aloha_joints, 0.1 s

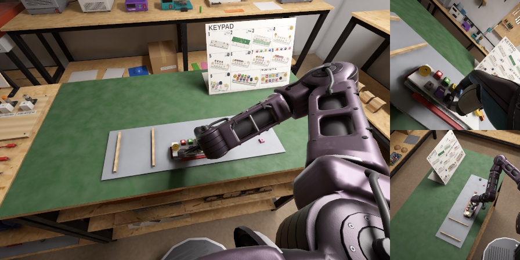R joints 89 54 -122 136 25 -81 113, 415 -178 54, 5 -1 -100, 96 -26 5, 4, tips 13 27 104, 14 49 105, 5 37 53, -8 36 47, -18 35 43. Torso joints 724. Base. Head -24 52. Camera 120 -32 559, 57 -25 -78, -40 -92 0
[1.552, 0.941, -2.132, 2.369, 0.442, -1.410, 1.973, 0.05, 0.013, 0.027, 0.104, 0.014, 0.049, 0.105, 0.005, 0.037, 0.053, -0.008, 0.036, 0.047, -0.018, 0.035, 0.043, 0.724, 0.000, 0.000, 0.000, -0.412, 0.900]

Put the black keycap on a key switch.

[1.585, 0.935, -2.154, 2.379, 0.456, -1.411, 1.986, 0.00, 0.014, 0.045, 0.098, 0.016, 0.032, 0.097, 0.005, 0.037, 0.054, -0.008, 0.036, 0.047, -0.018, 0.035, 0.042, 0.723, 0.000, 0.000, 0.000, -0.410, 0.901]
